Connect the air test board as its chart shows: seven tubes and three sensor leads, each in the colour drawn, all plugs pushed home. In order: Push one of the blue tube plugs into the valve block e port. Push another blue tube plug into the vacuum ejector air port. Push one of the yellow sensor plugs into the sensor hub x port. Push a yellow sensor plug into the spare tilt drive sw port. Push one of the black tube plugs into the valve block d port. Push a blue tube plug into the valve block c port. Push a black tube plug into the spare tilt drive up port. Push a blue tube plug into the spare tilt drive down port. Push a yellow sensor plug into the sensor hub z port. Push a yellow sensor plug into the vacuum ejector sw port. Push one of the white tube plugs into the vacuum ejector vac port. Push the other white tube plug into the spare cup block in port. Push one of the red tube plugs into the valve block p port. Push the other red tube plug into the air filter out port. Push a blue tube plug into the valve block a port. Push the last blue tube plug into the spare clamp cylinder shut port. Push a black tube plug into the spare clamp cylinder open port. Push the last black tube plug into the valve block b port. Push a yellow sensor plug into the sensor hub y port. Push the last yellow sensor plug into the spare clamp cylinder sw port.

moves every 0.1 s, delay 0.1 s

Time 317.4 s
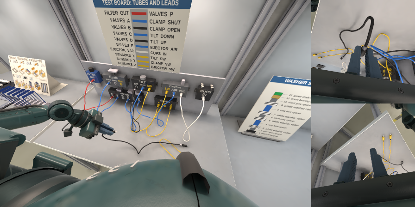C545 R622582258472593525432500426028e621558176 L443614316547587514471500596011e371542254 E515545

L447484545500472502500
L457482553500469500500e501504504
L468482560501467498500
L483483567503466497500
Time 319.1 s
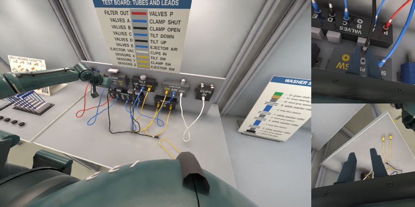C545 R622582258472593525432500426028e621558176 L431604383514582555403500525011e384541292 E515545

L497500514499499500500
L499500517
L500500515
L502500513
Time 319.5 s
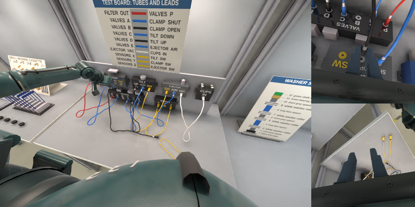C545 R622582258472593525432500426028e621558176 L430604389514583555403500524011e387541296 E515545

L502499511
L503499510
L504499511502500500500
L505498512
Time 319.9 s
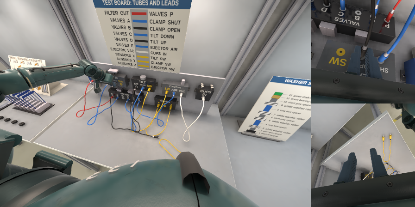C545 R622582259472593526432500426028e621558176 L431604393514583554403500524011e389541299 E515545

L506497515503500499500
L507497517504501499500
L508497519
hold
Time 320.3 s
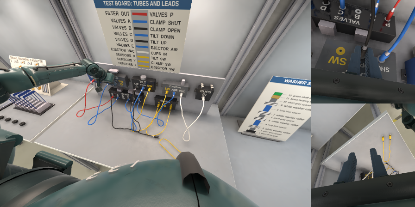C544 R622582259472593526432500426028e621558177 L432604395513583554403499524011e391541301 E515545

hold
L507497516505501498500
hold
hold
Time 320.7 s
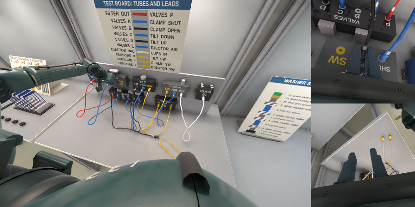C544 R622582259472593526432500426028e621558177 L432604395513584553403500524011e391541302 E515545

L504498508504500499500
L500499501502500499517
L500499500
hold
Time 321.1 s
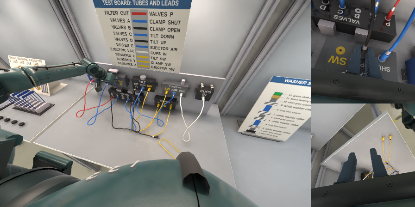C545 R622582258472593525432500426028e621558176 L431604393513584553403500524011e390541299 E515545

hold
hold
hold
hold
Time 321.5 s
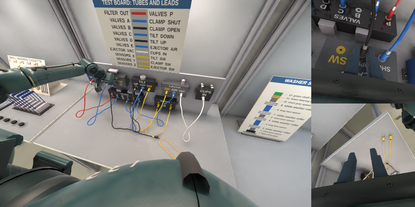C545 R622582258472593525432500426028e621558176 L431603394513583554403500524023e390541299 E515545

hold
Re500501500 L499500498e499496499
L498495492
L496489482500501500500
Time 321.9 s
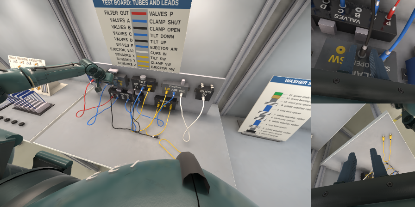C545 R622582258472593525432500426028e621558176 L431603393514583555403500524028e389540298 E515545

L492486464499506501500
L490485448498513501500
L496487436496522502500
L504493430495529503500
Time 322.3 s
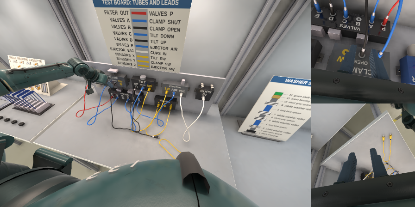C545 R622582258472593525432500426028e621558176 L428598379518583552406500533028e381540287 E515545

L517500430495534504500
L528505432496537503500
L539509437498537502500
L547512443500536500500
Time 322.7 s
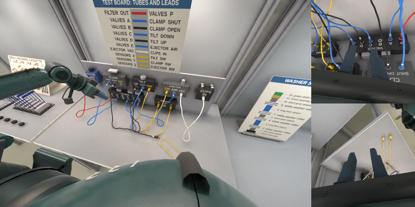C545 R622582258472593525432500426028e621558176 L435596351535587535430499572028e374541270 E515545

L554515451501534497500
L559518457501532495500
L562521465501529495500
L563523472500526495500e520500550
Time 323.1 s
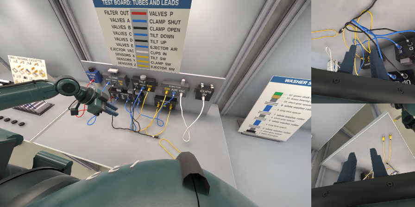C545 R622582258472593525432500426028e621558176 L460603327551585512478499598028e376542276 E515545

L563527480500521496500e530501558
L561531488500515497500e539505560
L557539496
L550545502500502499500
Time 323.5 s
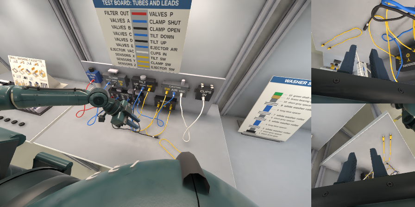C545 R622582258472593525432500426028e621558176 L486616320557582497505500600028e391544301 E515545

L534549506
L518548508
L507537506
L502524503
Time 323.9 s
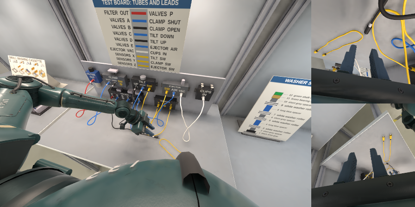C545 R622582258472593525432500426028e621558176 L498633322557582496506500600028e402552310 E515545

L499511502
L499504501
hold
hold
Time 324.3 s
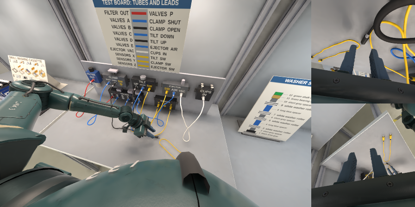C545 R622582258472593525432500426028e621558176 L499640323557582497506500600028e405556311 E515545

L504502500500504500489
L508505500500508501500e512500508
L511508499500509501500e517502510
L512510499500507500500
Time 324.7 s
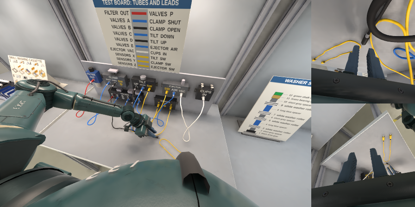C545 R622582258472593525432500426028e621558176 L502642323556582492515500599017e409556313 E515545

L511512498500504500500
L510512499500502500500
L508512500
L505512500
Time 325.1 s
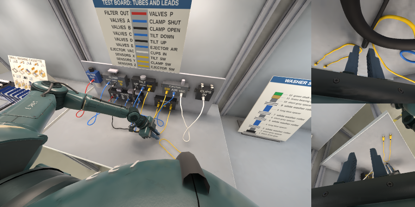C545 R622582258472593525432500426028e621558176 L506647322556582489519500598017e414560315 E515545

L502509500
L501505500
L499503501
L497503501
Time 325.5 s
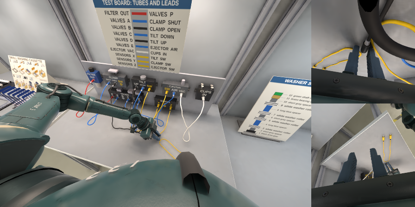C545 R622582259472593525432500426028e621558176 L507649322556582489519500598017e415561316 E515545

L494503502
L490503502
L488503503
L488503503
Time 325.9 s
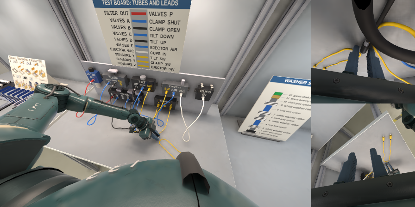C545 R622582258472593525432500426028e621558176 L504649322557581489519500598017e413562314 E515545

L489503503
L491503502
hold
L495503501
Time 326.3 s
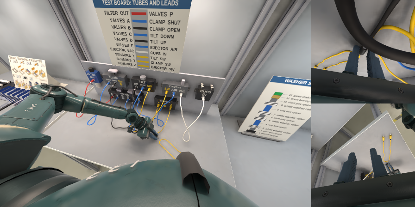C545 R622582258472593525432500426028e621558176 L502649323557581489519500598017e411561314 E515545

hold
hold
L496503501500500502483
hold
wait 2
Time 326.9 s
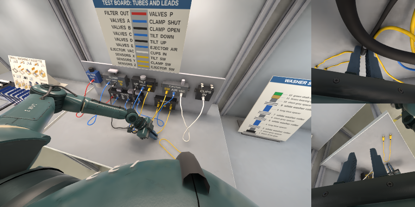C545 R622582259472593526432500426028e621558176 L502649323556582489519500598011e411561314 E515545

hold
hold
L497497501
L496490499501499500500
L495478492500497500500e488483498
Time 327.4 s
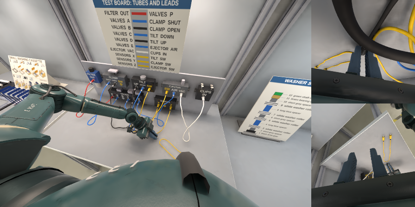C545 R622582258472593525432500426028e621558176 L501648323556582489519500598010e410560313 E515545

L490472484500494500500e482479494
L484472478500490500500
L480476474499487499500
L479481475499488499500
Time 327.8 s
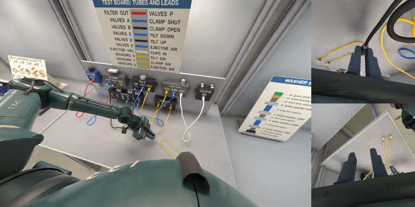C545 R622582258472593525432500426028e621558176 L496637316557582496508499600010e399553307 E515545

L480485479500490500500
L485490486500494500500
L491494492499497500500
L496498497
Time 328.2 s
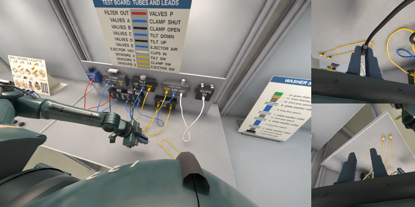C545 R622582258472593525432500426028e621558176 L489631308557582503495500600010e391552299 E515545

hold
L500500500
hold
hold
L497491500
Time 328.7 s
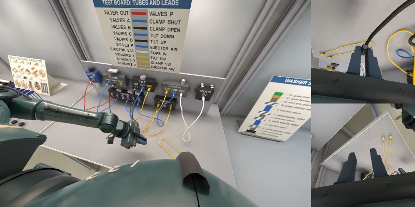C545 R622582258472593525432500426028e621558176 L488631308557582503495500600010e390552298 E515545

L492481501
L478469503500499500500
L464461505498497500500
L452459508497493500500
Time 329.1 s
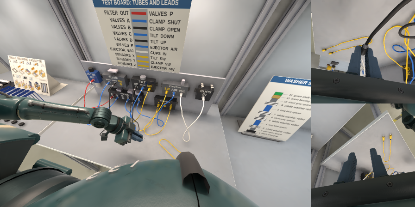C545 R622582258472593525432500426028e621558176 L479619309557582503492501600010e381545287 E515545

L446461511498490500500
L443466516499486502500
L442470522499482504500
L441477531500477506500e493502456
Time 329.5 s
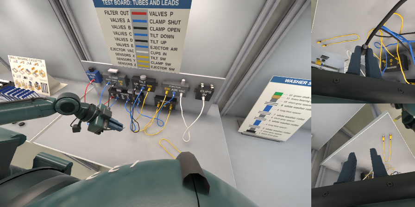C545 R622582258472593525432500426028e621558176 L460605313555583510477503597010e373542266 E515545

L442485539501473506500e498504473
L449496549500471505500e500503496
L459507557499469502500
L473519562500469500500
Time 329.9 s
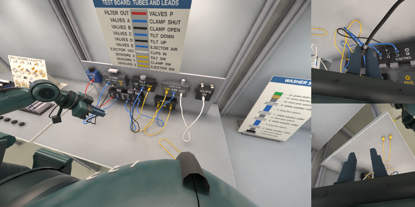C545 R622582258472593525432500426028e621558176 L435601334539587531437501578010e371543256 E515545

L485529562502470499500
L497536560504473498500
L505541557505475497500
L512544553504478498500
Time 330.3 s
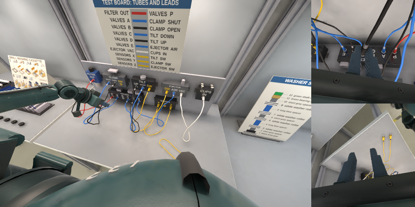C545 R622582258472593525432500426028e621558176 L432615359525584548411500546010e376543276 E515545

L516545549503481498500e531511558
L517542544503486499500e533513551
L514536538502491499500e531515540
L509525527e523512526
